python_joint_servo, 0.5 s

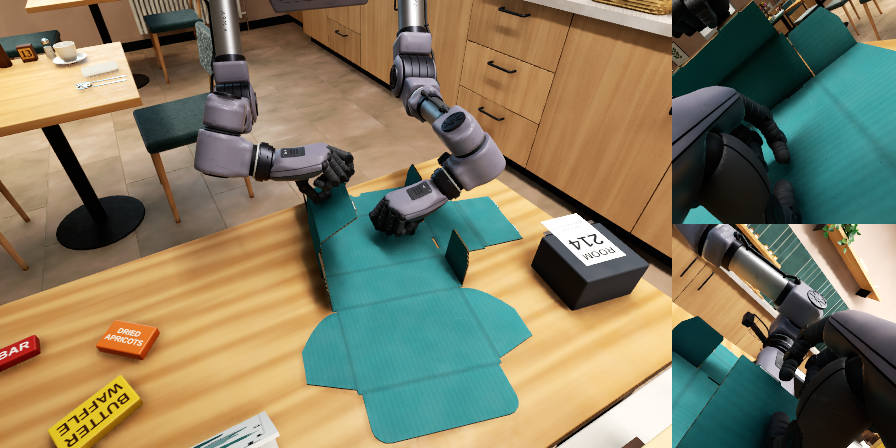R joints 26 3 91 74 -92 -70, 548 -65 122, 14 56 -81, 0 82 57, 16, tips 15 25 108, 23 68 110, 5 44 75, -11 40 66, -27 37 60. L joints 34 -8 65 46 -91 -81, 565 31 6, 2 -29 -96, -1 96 -29, 6, tips 15 -31 106, 22 -61 109, 5 -44 74, -11 -40 66, -27 -38 60. Torso joints 438. Base. Camera 1144 -178 567, -74 13 -66, 20 98 -4
right.servo_j([0.454, 0.050, 1.581, 1.291, -1.608, -1.214])
right.gripper.move(0.016)
right.move_thumb(0.015, 0.025, 0.108)
right.move_index(0.023, 0.068, 0.110)
right.move_middle(0.005, 0.044, 0.075)
right.move_ring(-0.011, 0.040, 0.066)
right.move_little(-0.027, 0.037, 0.060)
left.servo_j([0.593, -0.145, 1.128, 0.810, -1.593, -1.415])
left.gripper.move(0.006)
left.move_thumb(0.015, -0.031, 0.106)
left.move_index(0.022, -0.061, 0.109)
left.move_middle(0.005, -0.044, 0.074)
left.move_ring(-0.011, -0.040, 0.066)
left.move_little(-0.027, -0.038, 0.060)
torso.move(0.438)
base.move(0.000, 0.000, 0.000)

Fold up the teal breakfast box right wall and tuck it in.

right.servo_j([0.446, 0.201, 1.571, 1.486, -1.569, -1.221])
right.gripper.move(0.015)
right.move_thumb(0.015, 0.026, 0.108)
right.move_middle(0.005, 0.043, 0.074)
left.servo_j([0.585, -0.129, 1.097, 0.851, -1.579, -1.440])
left.gripper.move(0.013)
left.move_thumb(0.015, -0.024, 0.108)
left.move_little(-0.027, -0.037, 0.060)
torso.move(0.437)
